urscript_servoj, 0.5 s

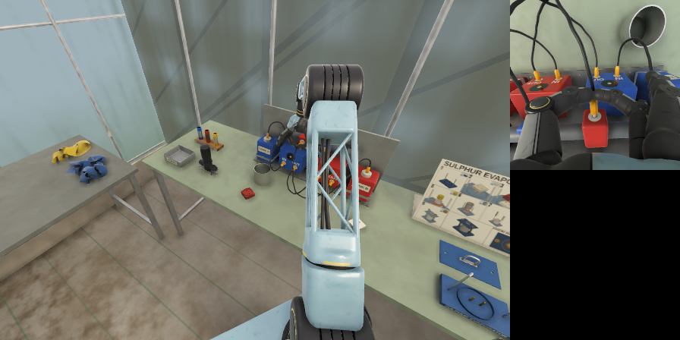R joints 27 44 -3 73 3 64 -58, 769 -381 1072, 0 2 -100, 89 46 1, 0, tips 0 -14 158, 30 94 176, 0 7 161, -30 95 176. Torso joints 545. Base. Head -23 41. Camera 18 170 1705, 70 -30 -65, -39 -92 0
servoj([0.4706, 0.7640, -0.0489, 1.2682, 0.0546, 1.1233, -1.0117])
rq_move(255)
set_thumb([0.000, -0.014, 0.158])
set_index([0.030, 0.094, 0.176])
set_middle([0.000, 0.007, 0.161])
set_ring([-0.030, 0.095, 0.176])
set_torso([0.545])
set_base([0.000, 0.000, 0.0000])
set_head([-0.4029, 0.7134])

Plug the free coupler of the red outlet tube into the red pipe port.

servoj([0.4746, 0.7739, -0.0487, 1.2478, 0.0546, 1.1343, -1.0148])
set_thumb([0.000, 0.008, 0.142])
set_index([0.030, 0.095, 0.176])
set_middle([0.000, -0.028, 0.130])
set_base([0.000, 0.000, -0.0005])
